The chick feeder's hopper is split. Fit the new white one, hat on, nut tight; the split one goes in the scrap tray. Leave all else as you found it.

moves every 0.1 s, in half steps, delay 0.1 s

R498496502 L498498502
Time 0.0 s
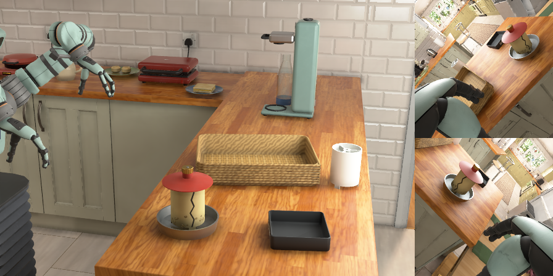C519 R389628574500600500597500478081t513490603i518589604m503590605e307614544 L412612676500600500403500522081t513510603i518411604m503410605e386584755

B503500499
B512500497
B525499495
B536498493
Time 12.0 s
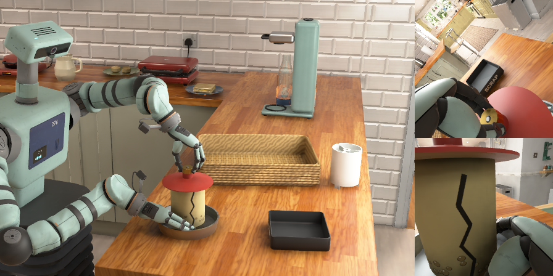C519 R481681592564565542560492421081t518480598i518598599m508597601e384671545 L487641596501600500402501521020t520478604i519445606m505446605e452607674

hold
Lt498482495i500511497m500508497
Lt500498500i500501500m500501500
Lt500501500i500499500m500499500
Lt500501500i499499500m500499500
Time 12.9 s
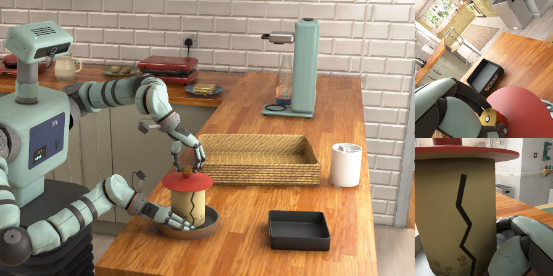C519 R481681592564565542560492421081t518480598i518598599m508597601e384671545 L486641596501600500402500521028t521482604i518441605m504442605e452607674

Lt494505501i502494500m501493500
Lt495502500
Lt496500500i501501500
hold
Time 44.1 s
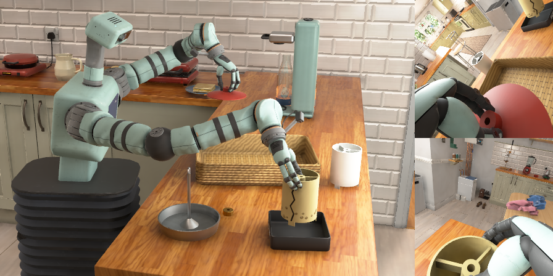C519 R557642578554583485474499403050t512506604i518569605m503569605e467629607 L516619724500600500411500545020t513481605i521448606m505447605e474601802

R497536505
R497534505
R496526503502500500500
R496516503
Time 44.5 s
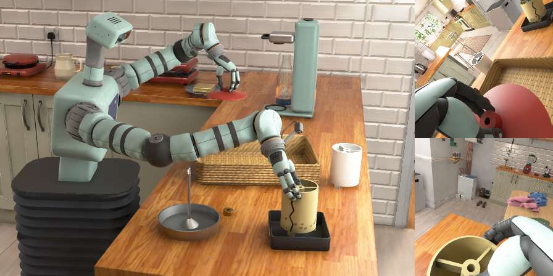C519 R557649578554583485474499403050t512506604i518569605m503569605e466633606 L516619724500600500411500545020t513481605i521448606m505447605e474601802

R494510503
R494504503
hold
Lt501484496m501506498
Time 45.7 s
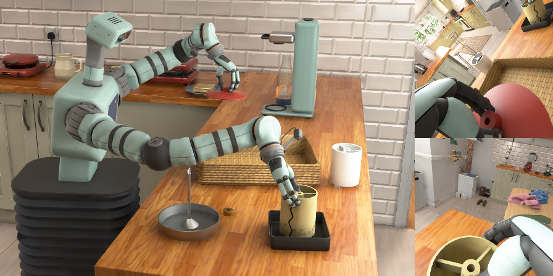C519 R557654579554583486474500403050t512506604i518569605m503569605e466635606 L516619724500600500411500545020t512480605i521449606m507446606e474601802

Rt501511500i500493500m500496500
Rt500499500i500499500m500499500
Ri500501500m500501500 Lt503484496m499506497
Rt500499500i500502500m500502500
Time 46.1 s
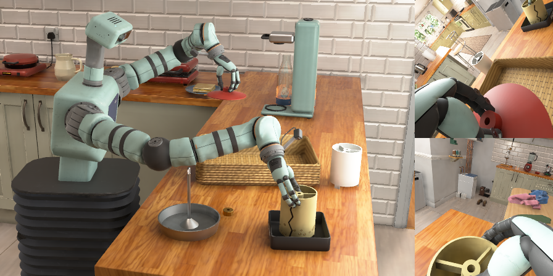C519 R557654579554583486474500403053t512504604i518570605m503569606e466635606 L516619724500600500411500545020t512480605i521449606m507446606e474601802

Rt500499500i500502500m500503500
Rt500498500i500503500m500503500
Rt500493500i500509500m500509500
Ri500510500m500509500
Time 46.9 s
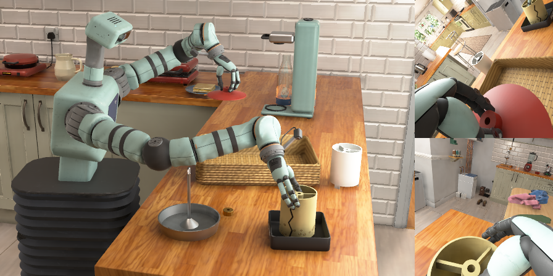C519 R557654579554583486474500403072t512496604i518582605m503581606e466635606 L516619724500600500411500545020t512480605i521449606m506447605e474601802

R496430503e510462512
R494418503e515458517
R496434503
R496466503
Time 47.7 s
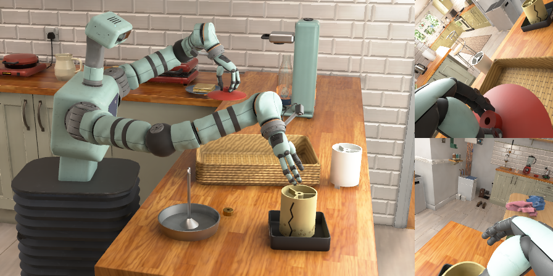C519 R557637579554583486474500403072t513497604i518582605m503581606e468626608 L516619724500600500411500545020t512480605i521449606m506447605e474601802

Lt504484496 B499500503
B498498510
B496495520
B493492531
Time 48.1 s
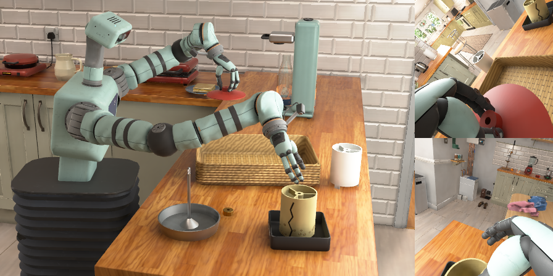C519 R559637582554583487476500403072t513497604i518582605m503581606e469626609 L515619727500600500410500543020t514481605i521448606m506447605e472601803

B490489540
B488487549
Lt501488497i498507498m500503499 B487486557
Lt501487497 B486484564
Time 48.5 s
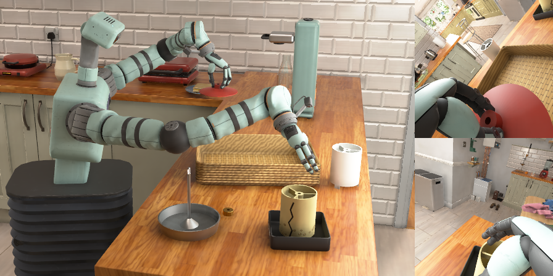C519 R570637600556583494490500401072t513497604i518582605m503581606e477626614 L507619738500600500405500531020t514481605i521448606m506447605e457601807

Lt501486497i498508498m499504499 B485482570
Lt501484496m499505498 B484481574
Li499510497m499506498 B483480577
B482479578
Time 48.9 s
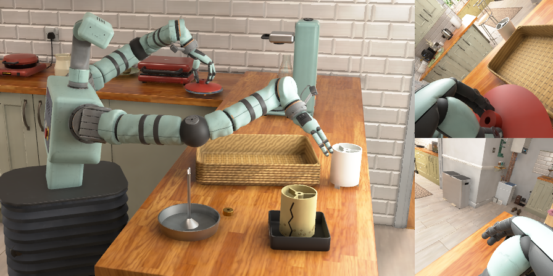C519 R584637635555583506512500401072t513497604i518582605m503581606e489626627 L493620755500600500400500509020t513480605i520447606m505446605e429601812

B482480578
B483481575
B484481572
B485482568
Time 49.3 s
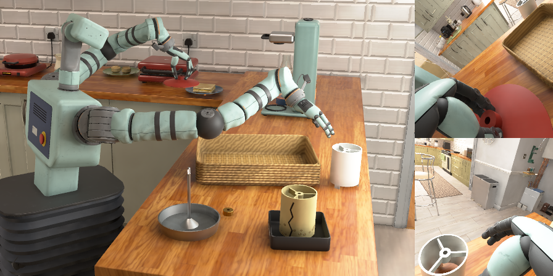C519 R589637673552583519535500406072t513497604i518582605m503581606e499626644 L472619769500600500401500485020t513480605i521448606m505446605e397601809

B487484562
B488486554
B489488546
B491491537
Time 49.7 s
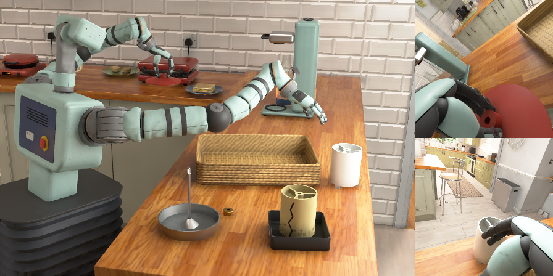C519 R588637704548583528551500414072t513497604i518582605m503581606e505626659 L456619776500600500405500468020t513480605i521448606m505446605e373601801

B494494526
B497496516
hold
hold
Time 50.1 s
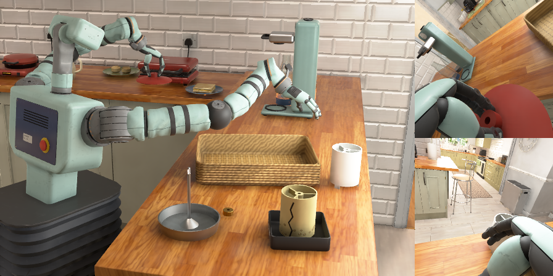C519 R586637715546583532557500418072t513497604i518582605m503581606e506626666 L448619778500600500408500461020t513480605i521448606m505446605e362601796

hold
hold
R497494492
R513496471502496498500
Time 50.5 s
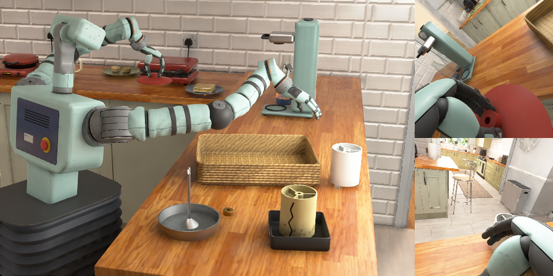C519 R586637715546583532557500418072t513497604i518582605m503581606e506626666 L449619778500600500408500461020t513480605i521448606m505446605e362601796

R531500446502492498500
R543500427504488497500
R551500413504488497500
R550502407503488495500
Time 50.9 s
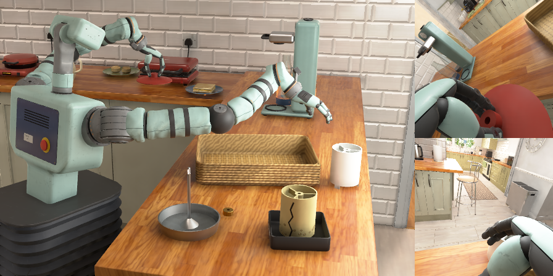C519 R594638703545582536562500422072t513497604i518582605m503581606e507626658 L449619778500600500408500461020t513480605i521448606m505446605e362601796

R543504405505486495500
R533506400505484495500
R522510398505484495500
R509514397505482495500e483496408
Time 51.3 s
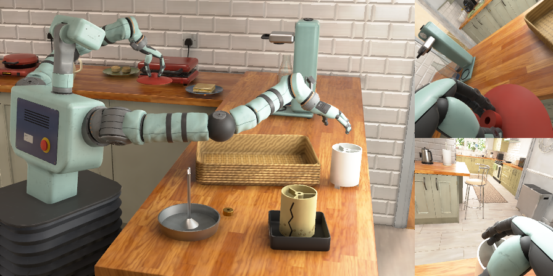C519 R604640681543579544571501429072t513497604i518582605m503581606e507627642 L449619778500600500408500461020t513480605i521448606m505446605e362601796

R499516396505482495500
R491514408505484495500
R489512427503486495500
R491504461
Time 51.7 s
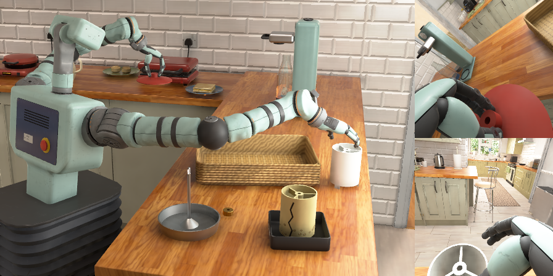C519 R604644660540576552579500439072t513497604i518582605m503581606e502625621 L448619778500600500408500461020t513480605i521448606m505446605e362601796

R494498489
hold
hold
Lt500485496i497510497
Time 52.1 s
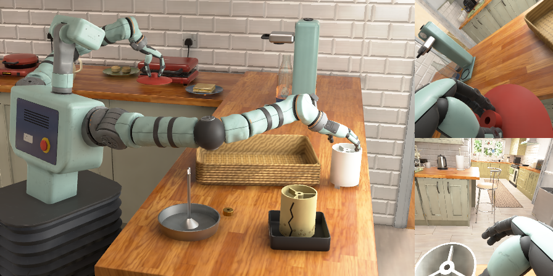C519 R604645658539575553581500441072t513497604i518582605m503581606e500624617 L449620778500600500408500461020t513480605i521448606m505446605e362602796

hold
R503496506
R518498519
R528504531
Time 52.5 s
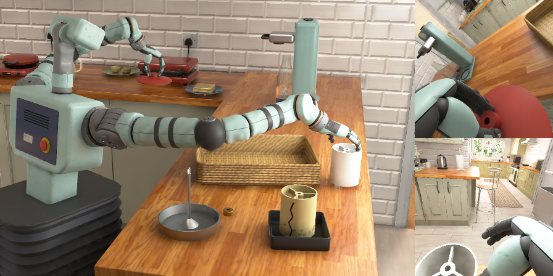C519 R605645658539575553580500441072t513497604i518582605m503581606e501624618 L448619778500600500408500461020t512480604i520448606m505446605e362601796

R533510537500502500500
R528516529
R511524516
R501526504
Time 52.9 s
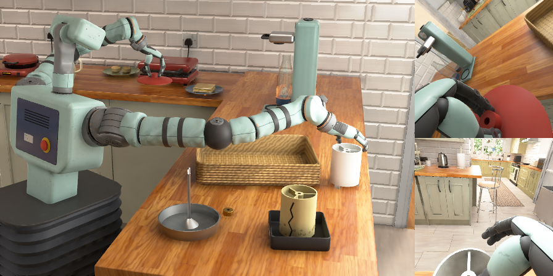C519 R612649665539576553580501440072t513497604i518582605m503581606e506629631 L449620778500600500408500461020t511480604i520448606m505446605e362601796

R496524499 Lt503484496
R496518499
R496512501
R496504501
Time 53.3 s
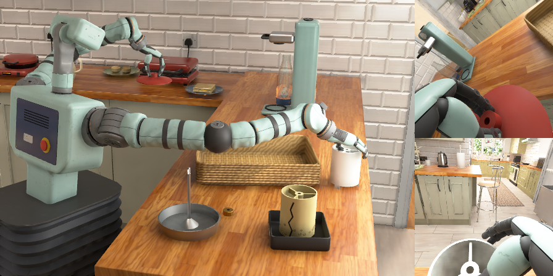C519 R612655665539575553580500440072t513497604i518582605m503581606e506632632 L448619778500600500408500461020t512480604i520448606m505446605e362601796

hold
hold
Rt500506500i500495500m500495500
R494496499
Rt500505500i500495500
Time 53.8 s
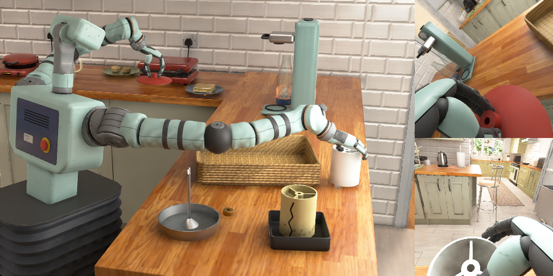C519 R612655665539575553580500440070t513498604i518581605m503580606e506632632 L449619778500600500408500461020t512480604i520448606m505446605e362601796

Rt500505500i500495500m500495500
Rt500505500i500495500m500495500
Rt500505500i500495500m500495500
Rt500505500i500495500m500495500
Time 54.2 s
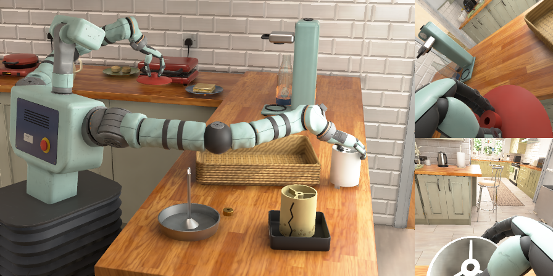C519 R612655665539575553580500440056t513505604i518574605m503574606e506632632 L449619778500600500408500461020t512480604i520448606m505446605e362601796

Rt499500500i501500500m500495500
Rt500503500i500498500m500499499
Rt500512500i500493500m500497499
Rt501521498i499488499m500495499
Rt501522497i499487499m500493499
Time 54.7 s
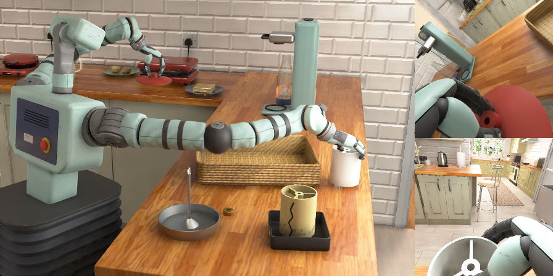C519 R612655665539575553580500440051t513507605i518571605m503571605e506632632 L449619778500600500408500461020t512480604i520448606m505446605e362601796

R496490499t501522497i499486499m501492499
R496484499
R496472501
R494458501m500492499
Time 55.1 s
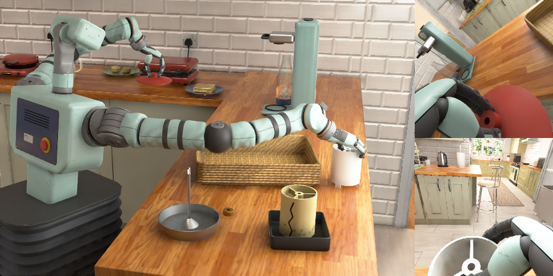C519 R612654665539576552580500440050t512508605i518571605m503571605e506632632 L449619778500600500408500461020t512480604i520448606m505446605e362601796

R494444499
R494430499
R494442499
R496470499
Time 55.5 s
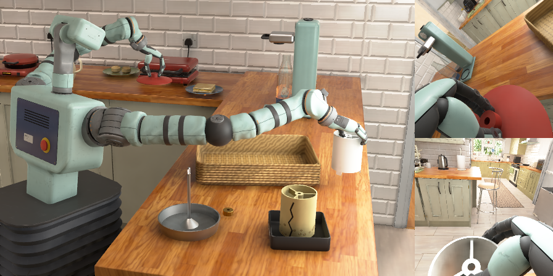C519 R612642665539575553580500440050t512508605i518571605m503570605e506627634 L449619778500600500408500461020t512480604i520448606m505446605e362601796

hold
hold
hold
R483466505500496500500
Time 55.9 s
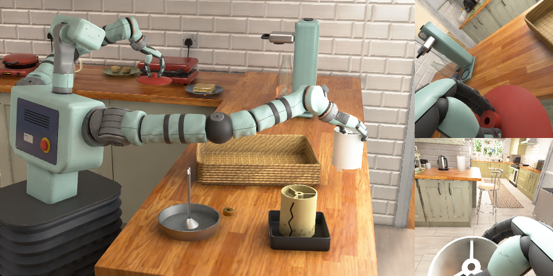C519 R612640665539576552580500440050t512508605i518571605m503570605e506626635 L449619778500600500408500461020t512480604i520448606m505446605e362601796

R468436512500492500500
R455420519502488500500
R445416524502484500500
R435422532500480500500
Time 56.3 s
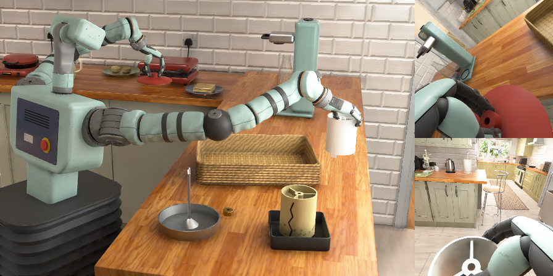C519 R606627669536575556584500446050t512508605i518571605m503570605e505622632 L449619778500600500408500461020t512480604i520448606m505446605e362601796

R426432538500476500500e486474468
R420444539500476500500
R418450541500476500500
R424458538500478502500
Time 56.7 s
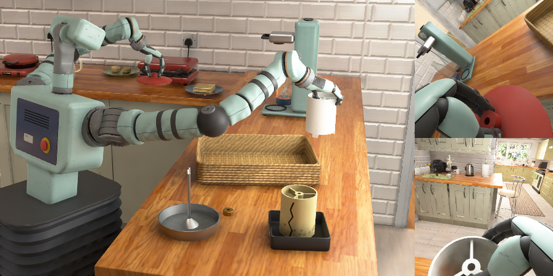C519 R590614677527575560592499460050t512508605i518571605m503570605e502617623 L449619778500600500408500461020t512480604i520448606m505446605e362601796

R436466530500482502500
R462478517502488502500
Rt503521497
hold
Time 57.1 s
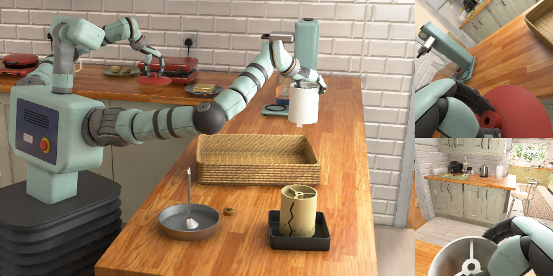C519 R579609683519575563596500470050t512508605i518571605m503570605e499614619 L448619778500600500408500461020t512480604i520448606m505446605e362601796

hold
hold
hold
B499500498
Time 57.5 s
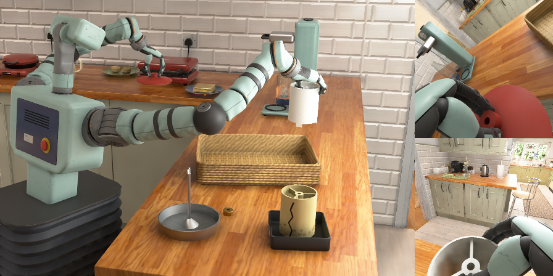C519 R579609683519575563596501471050t514508605i518571605m503570605e500614619 L449619778500600500408500461020t512480604i520448606m505446605e362601796

B498499492
B496498483
B494497474
B491496466
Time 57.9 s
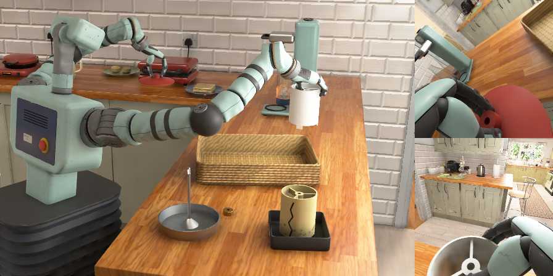C519 R579609675521575562594501467050t514508605i518571605m503570605e498614615 L452620774500600500407500464020t512480604i520448606m505446605e365601796

B489495458
Rt500521497 B487494450
B486494443
B484493437
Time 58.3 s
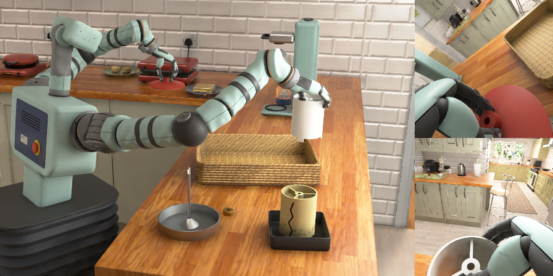C519 R575609641530575559589501454050t513508605i518571605m503570605e487614595 L463619757500600500403500478020t512480604i520448606m505446605e379601791

B483492432
B482492428
B481492425
B480492422
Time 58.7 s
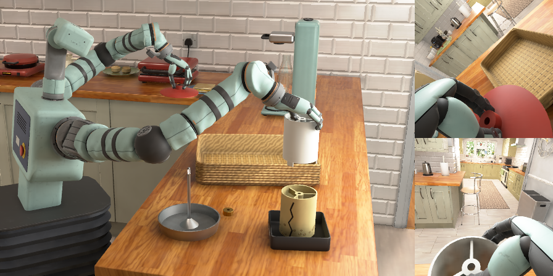C519 R564609598540575552579501439050t512508605i518571605m503570605e466614566 L475619733500600500400500496020t512480604i520448606m505446605e400601780

B479492420
B479492419
B480491420
B480491422
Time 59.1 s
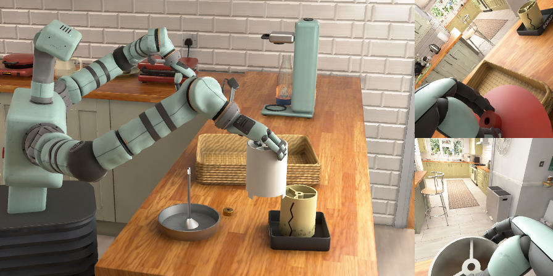C519 R531609539553575540559501419050t512508605i518571605m503570605e433614538 L482619693500600500403500524020t512480604i520448606m505446605e421601762

B481492425
B482493429
R495494507498500500500 B483493433
B484493438
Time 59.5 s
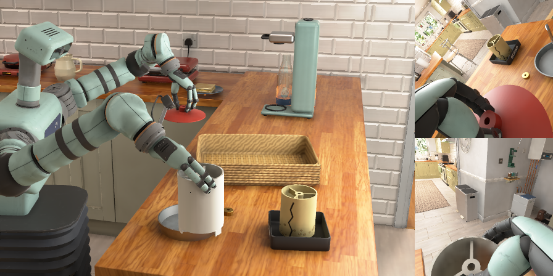C519 R493609499560575526540501408050t512508605i518571605m503570605e397614520 L480619660500600500411500545020t512480604i520448606m505446605e437601741

B486494444
R498496502 B487495451
B489495459
B492496467
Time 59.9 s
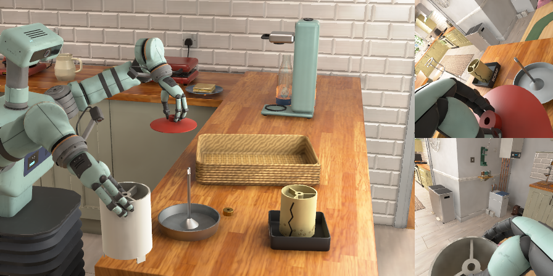C519 R459609476564575516524500403050t512508605i518571605m503570605e367614512 L474619637500600500419500559020t512480604i520448606m505446605e445602722

B494497475
B496498484
B498499493
hold
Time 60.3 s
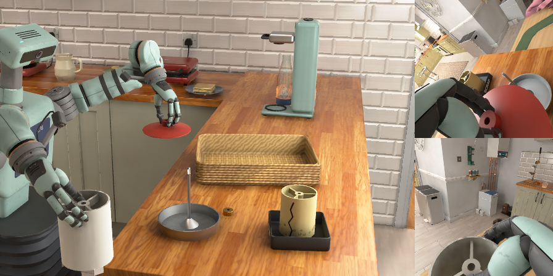C519 R445609468565575511517500401050t512508605i518571605m503570605e353614510 L471619627500600500424500565020t512480604i520448606m505446605e448602713

hold
hold
hold
hold
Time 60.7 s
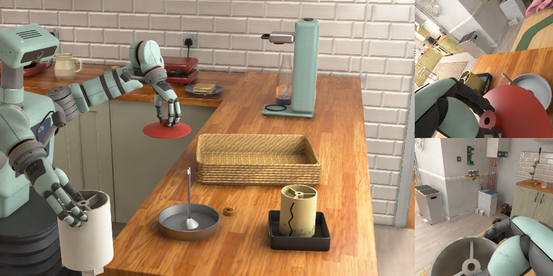C519 R445609468564576511517500401050t512508605i518571605m503570605e352614510 L471619628500600500424500564020t512480604i520448606m505446605e448602713

R506494531500496500500
R520494563500492500500
R528494586500488500500
R532492598500486500500
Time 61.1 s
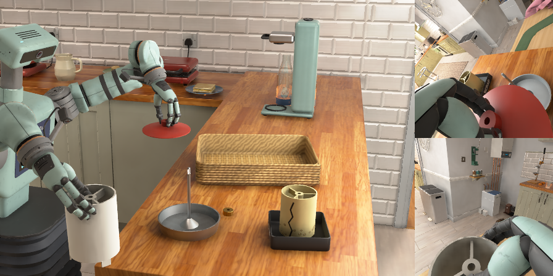C519 R448609477564576514521500402050t512508605i518571605m503570605e352614510 L471619627500600500424500565020t512480604i520448606m505446605e448601713

R533492600500486500500
R533492600500484500500t503521497i500486498
R533494600500484500500
R532494598502486500500
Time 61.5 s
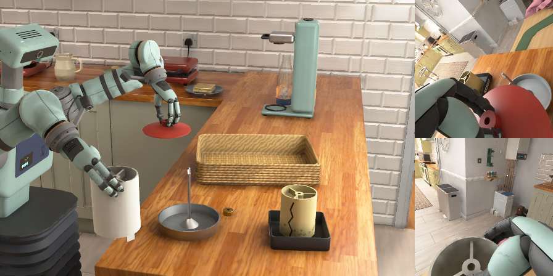C519 R456608499562576520532500405050t513508605i518571605m503570605e357615511 L471619628500600500424500564020t512480604i520448606m505446605e448601713

R533492600502486500500
R533492600500486500500
R533494600500486500500
R533494600500484500500
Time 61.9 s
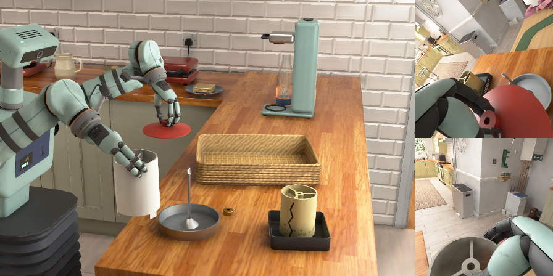C519 R464608520559576527541500409050t514508605i518571605m503570605e366615512 L471619628500600500424500564020t512480604i520448606m505446605e448601713

R532492598500484500500
R532494598500486500500
R533494600500486500500
R533492600500486500500t500522497m500493499
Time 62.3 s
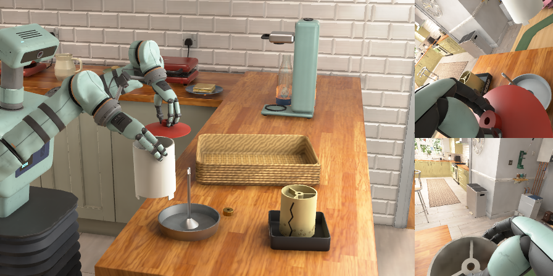C519 R472607542556576533551500414050t514508605i518571605m503570605e379615516 L471619628500600500424500564020t512480604i520448606m505446605e448601713

R533492600502486500500
R532494598502484500500
R530494598500484500500
R530494598500486498500
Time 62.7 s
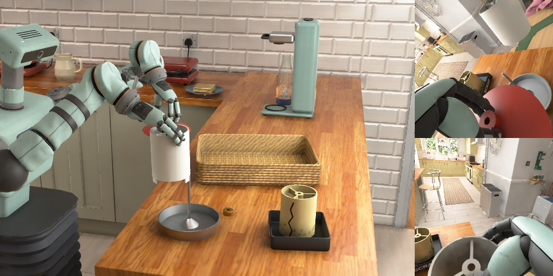C519 R480607564551576539560500420050t512508605i518571605m503570605e393614524 L471619628500600500424500564020t512480604i520448606m505446605e448601713

R532494598500484498500
R532500596500480500500
R527516578500482500500e545520545
R516536556502488500500
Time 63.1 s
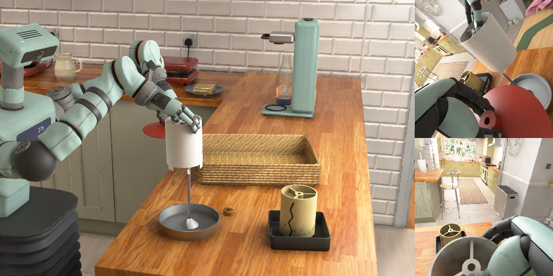C519 R487607585546577545570500429050t512508605i518571605m503570605e405613535 L471619628500600500424500564020t512480604i520448606m505446605e448601713

R507548529502494498500
R499546508
R496526499t503522497
R496506499
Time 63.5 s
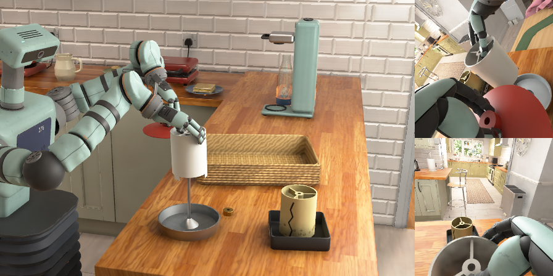C519 R490618591545576547573500432050t512508605i518571605m503570605e408619538 L471619628500600500424500565020t512480604i520448606m505446605e448601713

hold
hold
hold
hold
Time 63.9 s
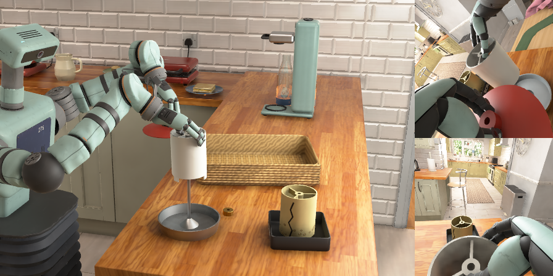C519 R489618591545576547573500432050t513508605i518571605m503570605e408620537 L471619628500600500424500564020t512480604i520448606m505446605e448601713

R497498496
hold
hold
hold
R496524501498500502500
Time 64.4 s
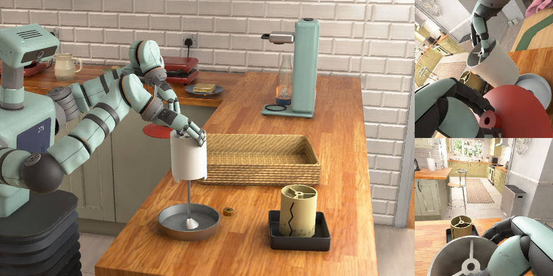C519 R490618590545576547573500432050t513508605i518571605m503570605e408620537 L471619628500600500424500565020t512480604i520448606m505446605e448601713

R498552502
R498560502498500502500
R498556502
R498542502
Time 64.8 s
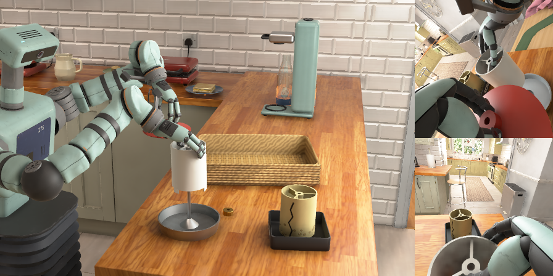C519 R490628590543577546573500432050t513508605i518571605m503570605e407626536 L471619628500600500424500565020t512480604i520448606m505446605e448601713

R496526503
R496520501
R496524501t501522497
R496538501
